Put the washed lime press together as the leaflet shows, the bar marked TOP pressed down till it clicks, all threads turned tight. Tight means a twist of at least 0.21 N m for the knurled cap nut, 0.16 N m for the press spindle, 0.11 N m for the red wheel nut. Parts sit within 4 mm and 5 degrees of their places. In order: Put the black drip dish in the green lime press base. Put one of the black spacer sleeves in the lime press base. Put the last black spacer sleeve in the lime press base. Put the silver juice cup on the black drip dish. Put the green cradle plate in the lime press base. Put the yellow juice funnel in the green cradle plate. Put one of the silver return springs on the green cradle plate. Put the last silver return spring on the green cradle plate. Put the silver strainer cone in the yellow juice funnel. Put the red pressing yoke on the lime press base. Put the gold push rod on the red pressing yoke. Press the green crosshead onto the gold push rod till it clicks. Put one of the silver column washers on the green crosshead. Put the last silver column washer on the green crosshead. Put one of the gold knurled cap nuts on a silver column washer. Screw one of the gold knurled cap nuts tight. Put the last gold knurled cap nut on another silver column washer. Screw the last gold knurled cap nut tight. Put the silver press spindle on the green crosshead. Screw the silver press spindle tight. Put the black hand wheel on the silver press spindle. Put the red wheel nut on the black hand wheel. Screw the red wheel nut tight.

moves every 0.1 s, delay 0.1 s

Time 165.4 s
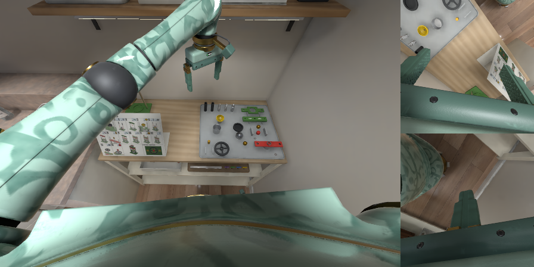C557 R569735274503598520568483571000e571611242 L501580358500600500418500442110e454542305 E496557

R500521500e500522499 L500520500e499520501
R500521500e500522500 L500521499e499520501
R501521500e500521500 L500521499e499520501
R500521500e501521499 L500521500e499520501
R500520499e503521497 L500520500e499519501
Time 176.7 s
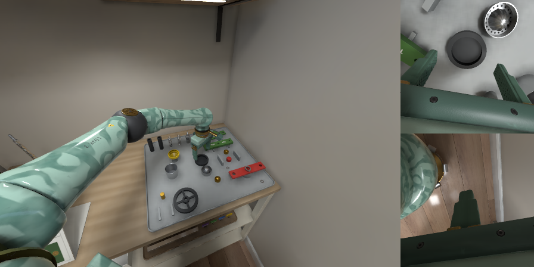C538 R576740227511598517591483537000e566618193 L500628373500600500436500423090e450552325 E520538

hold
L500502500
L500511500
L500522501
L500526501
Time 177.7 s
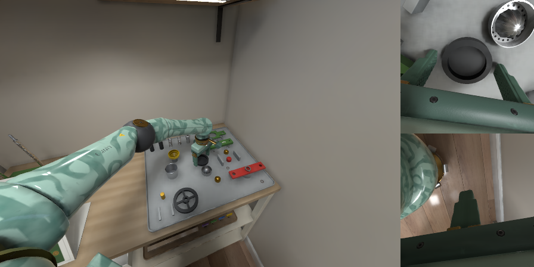C538 R576740227511598517591483537000e566618193 L500640373500600500436500423090e455559323 E520538

hold
L500499500500500500497
L500499500
L500499500500500500497
hold
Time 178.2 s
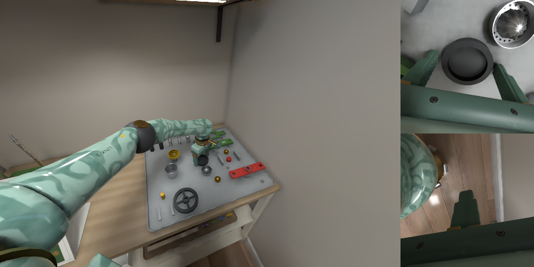C538 R576740227511598517591483537000e566618193 L500641373500600500436500423087e455560323 E520538

L500500499500500500497
hold
L499500500500500500497
hold
L500499500500500500497
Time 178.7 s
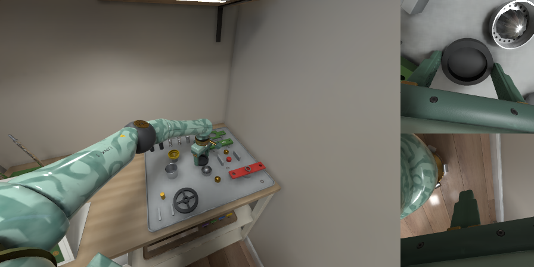C538 R576740227511598517591483537000e566618193 L500641373500600500436500423078e455560323 E520538

hold
L500499499500500500497
hold
L500499500
L500495500
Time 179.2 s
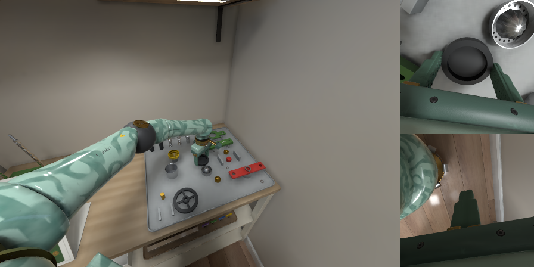C538 R576740227511598517591483537000e566618193 L500641373500600500436500423075e455560323 E520538

L500490500500500500497
L500484500
L500482500
L499487500
hold
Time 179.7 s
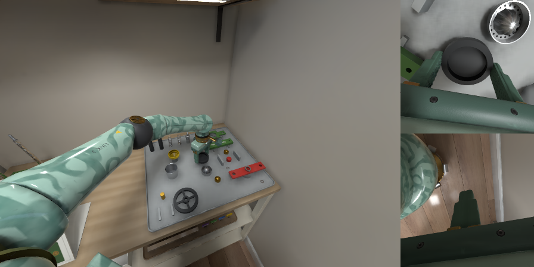C538 R576740227511598517591483537000e566618193 L500635373500600500436500423075e453556324 E520538

hold
hold
L486489500500499500500
L471478501500497500500
L458472502500496500500e455475505
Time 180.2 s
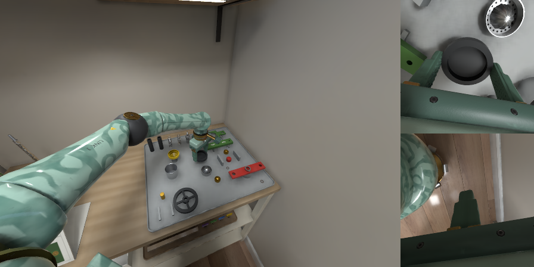C538 R576740227511598517591483537000e566618193 L496631374500600500437500423075e450555324 E520538

L454472501500497500500
L452471501499497500500
L452471501
L451472500499498500500
L451473500500498500500
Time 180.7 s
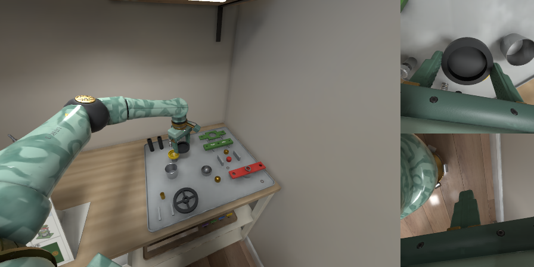C538 R576740227511598517591483537000e566618192 L473616374500600500441500420075e426543324 E520538

L451473500500498500500
L451473500499498500500
L451474500499498501500
L450474499500498501500
L450474499500498500500
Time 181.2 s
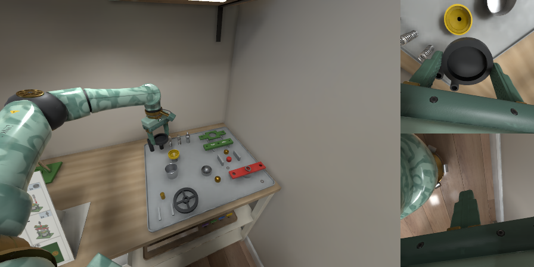C538 R576740227511598517591483537000e566618192 L448603374500600500443500418075e407537317 E520538

L451474498
L450475499499498501500
L450475498
L451475498500498500500
L451475498
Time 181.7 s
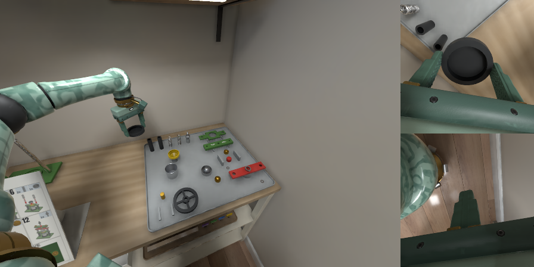C538 R576740227511598517591483537000e566618192 L422590373500600500446500416075e393534308 E520538

L450475498500499501500e487493485
L451476497500499501500
L451476497500498501500
L450477497
L450478497
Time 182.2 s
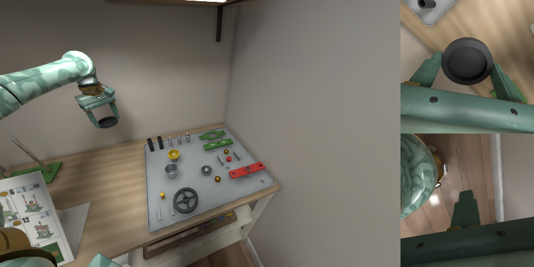C538 R576740227511598517591483537000e566618193 L396578371500600501448501415075e385532300 E520538

L451481496500498500500
L456487496
L465494496
L480498498
L493499500500499501500
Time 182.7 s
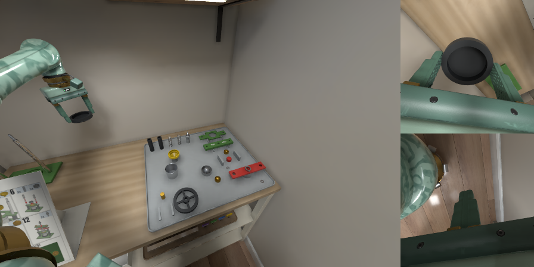C538 R576740227511598517591483537000e566618193 L374571369501600500450501414075e384531298 E520538

hold
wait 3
L500500500
hold
hold
L500499500
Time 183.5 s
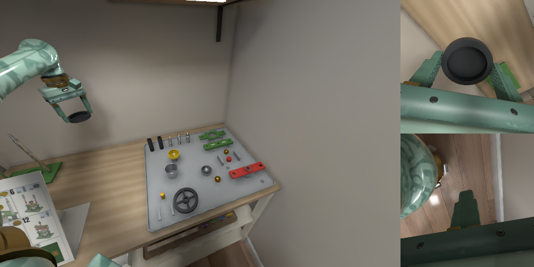C538 R576740227511598517591483537000e566618193 L373571369500600500450500413075e384531299 E520538

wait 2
B499501500
B497504500
B495508500
B492512500
B488517500
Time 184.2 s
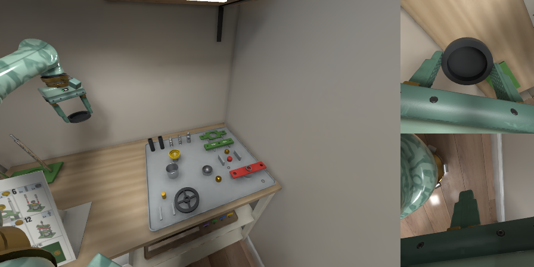C538 R576740227511598517591483537000e566618193 L373571369500600500450500413075e384531299 E520538

B486521500
B483525500
B481528500
B479531500
B477533501
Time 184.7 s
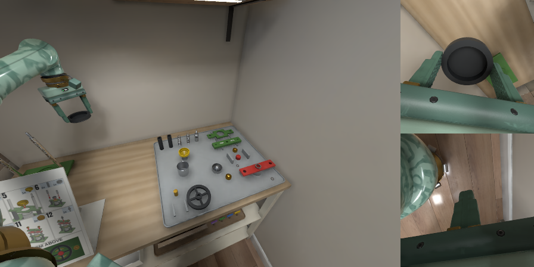C538 R576740227511598517591483537000e566618193 L373571369500600500450500413075e384531299 E520538

B475535501
B475537501
B474538500
B474538500
B474538501
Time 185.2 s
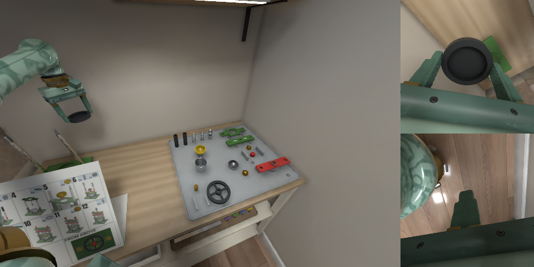C538 R576740227511598517591483537000e566618193 L373571369500600500450500413075e384531299 E520538

B475537501
B475536500
B476534500
B478532501
B480529501
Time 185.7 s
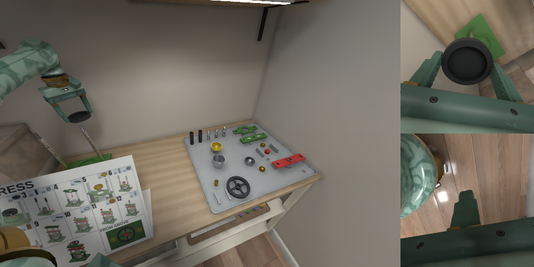C538 R576740227511598517591483537000e566618193 L373571369500600500450500413075e384531299 E520538

B482526500
B485522500
B488518501
B490514501
B493510500
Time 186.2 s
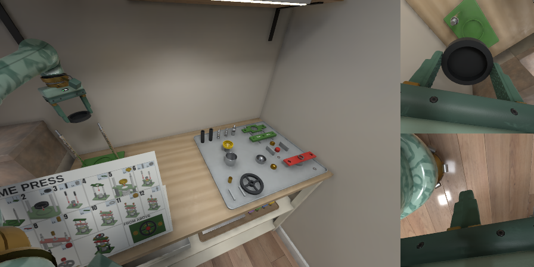C538 R576740227511598517591483537000e566618193 L373571369500600500450501413075e384531299 E520538

B496506500
hold
hold
hold
hold
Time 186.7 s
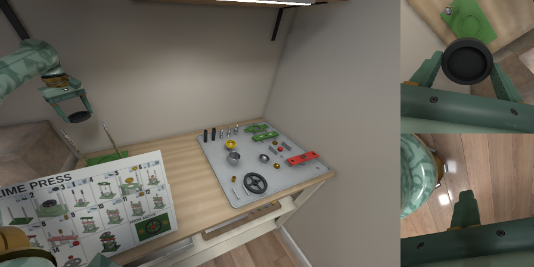C538 R576740227511598517591483537000e566618193 L373571369500600500450500413075e384531299 E520538

hold
L500518499
L501536497
L500549496
L500553496
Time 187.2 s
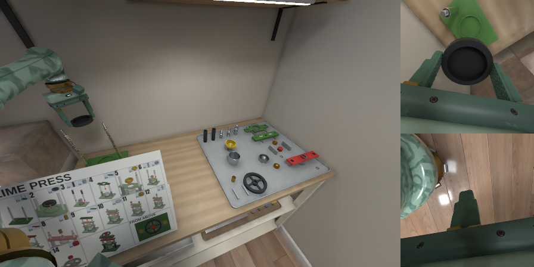C538 R576740227511598517591483537000e566618193 L374579369500600500450500413075e382533298 E520538

L501555496
L501555497
L500555498
L500554498
L500551498
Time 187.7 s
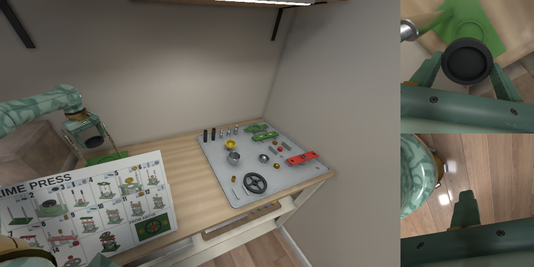C538 R576740227511598517591483537000e566618193 L374607368500600500450500413075e381542296 E520538

L500546498
L500538499500499499500e509511508
L500529499e509507508
L500515500e505504504
hold
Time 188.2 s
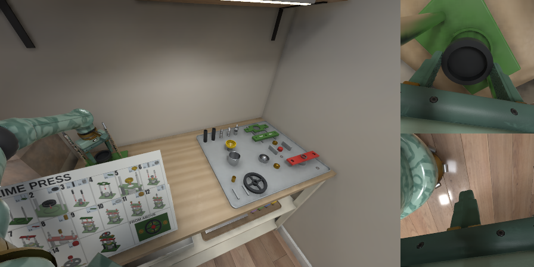C538 R576740227511598517591483537000e566618192 L374629367501600500451500413075e385548301 E520538

hold
hold
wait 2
L499500499
hold
hold
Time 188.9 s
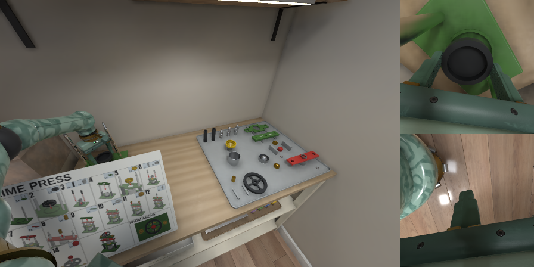C538 R576740227511598517591483537000e566618193 L374630367500600500451500413075e385549301 E520538

hold
L500500499
L500502499
L500504498
L500504498
L500504498
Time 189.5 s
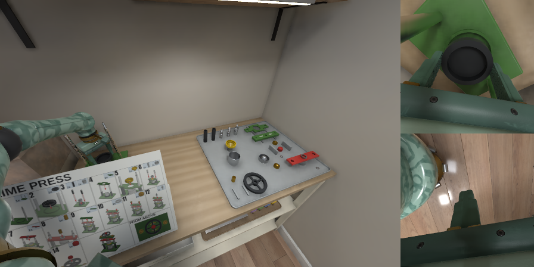C538 R576740227511598517591483537000e566618192 L374632366501600500451500413075e385549301 E520538

L500504498
L500505498
L500504499500500501500
L500504499
L500505499
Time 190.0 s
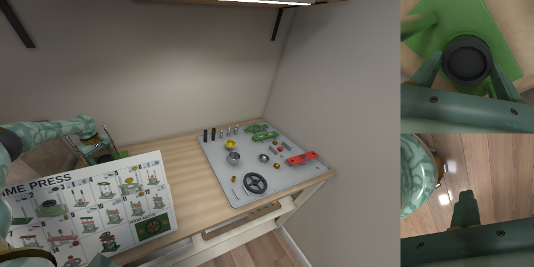C538 R576740227511598517591483537000e566618193 L374634366500600500451500413075e385550301 E520538

L500504499
L500503500
L501502500
L501502500
hold
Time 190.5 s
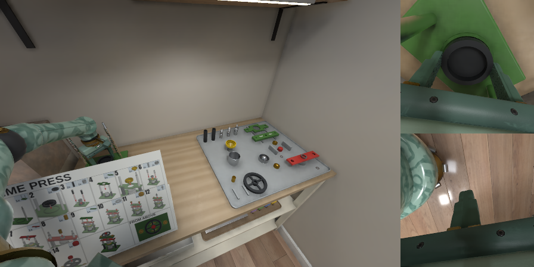C538 R576740227511598517591483537000e566618192 L374636366500600500451500413075e386551301 E520538

hold
L500500500
L500501500
L500502499
L500502499
hold
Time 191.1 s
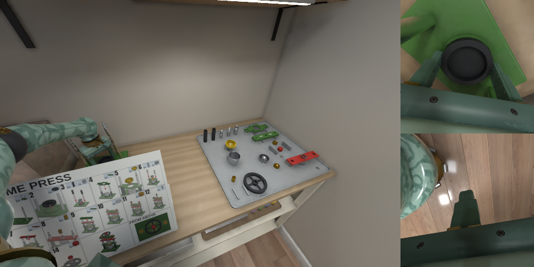C538 R576740227511598517591483537000e566618193 L374637366500600500451500413075e386551301 E520538

L500500500
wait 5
L499500499500500500513
hold
hold
hold
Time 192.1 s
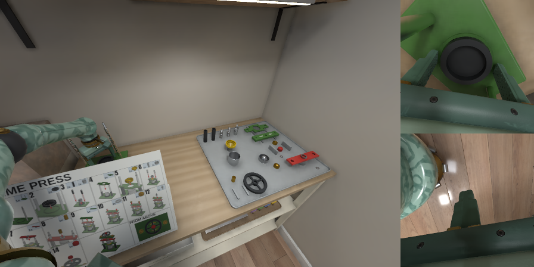C538 R576740227511598517591483537000e566618193 L373637366500600500451500413088e386551301 E520538

hold
L500495500
L500488500
L500476500
L500466500
L500457500
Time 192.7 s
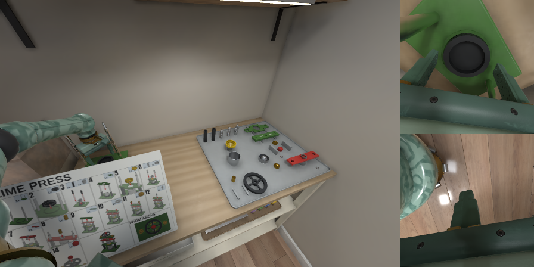C538 R576740227511598517591483537000e566618192 L373630366500600500451500413088e384549300 E520538

L500450500
L500446500
L500446500
L500446501
L500446500
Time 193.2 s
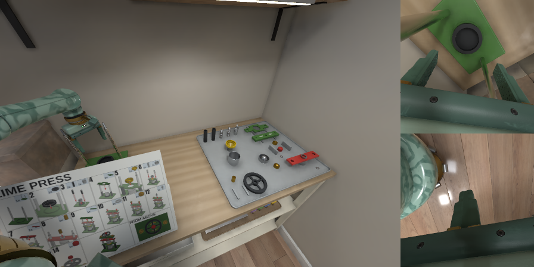C538 R576740227511598517591483537000e566618193 L373604366500600501451501413088e379542294 E520538

L501446500
L501446500
L500451501
L500459500e507486505
L500474500e505488502
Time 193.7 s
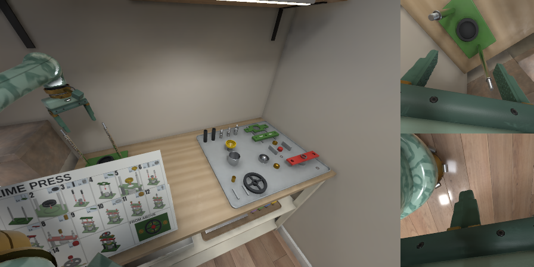C538 R576740227511598517591483537000e566618193 L373578366500600501451501413088e379536294 E520538

L500488500
hold
hold
hold
hold
B503496502
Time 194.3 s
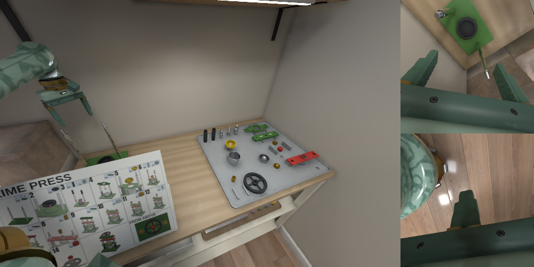C538 R576740227511598517591483537000e566618193 L373573366500600500451500413088e381532295 E520538

B509488507
B516477514
B523468519
B528461523
B530458525
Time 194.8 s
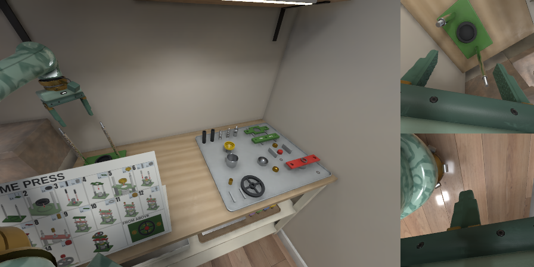C538 R576740227511598517591483537000e566618193 L374573366500600500451500413088e381533296 E520538

B529459524
B527463522
B522469518
B515478513
B507490506
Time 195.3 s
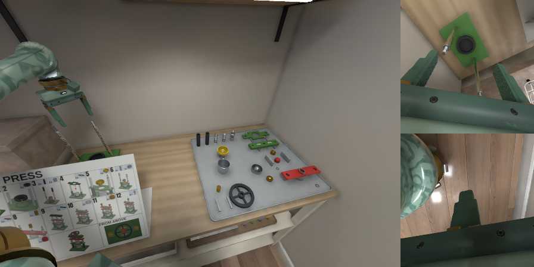C538 R576740227511598517591483537000e566618192 L373573366500600500451500413088e380532295 E520538

hold
hold
hold
hold
hold
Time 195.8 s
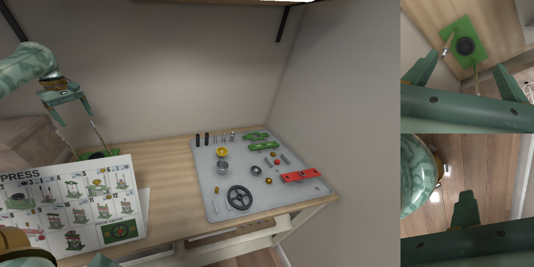C538 R576740227511598517591483537000e566618193 L373573366500600500451500413088e381532295 E520538

hold
L502498501499511498500
L507495502497522496500
L514497505496528496500
L518502506496530496500
